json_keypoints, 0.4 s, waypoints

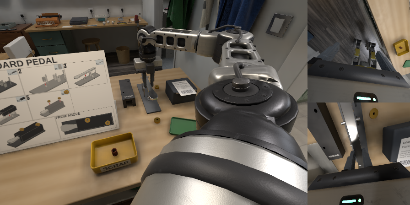R 373 -549 93, 0 1 -100, -70 -71 0, 21. L 367 168 315, 0 0 -100, 0 -100 0, 110. Base. Head -61 40. Camera 81 -75 449, 37 -67 -64, -87 -49 0
{"right": {"points": [372.9, -549.8, 213.5, 387.4, -534.5, 93.6, 358.3, -563.8, 93.4]}, "left": {"points": [367.1, 167.7, 435.0, 367.3, 102.7, 315.0, 367.1, 232.7, 315.0]}, "base": [0.0, 0.0, 0.000], "head": [-1.064, 0.697]}

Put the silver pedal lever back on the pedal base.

{"right": {"points": [373.2, -549.9, 209.3, 384.2, -539.0, 89.4, 362.5, -560.8, 89.3]}, "left": {"points": [367.0, 167.8, 435.0, 367.2, 102.9, 314.9, 367.0, 232.9, 315.0]}}
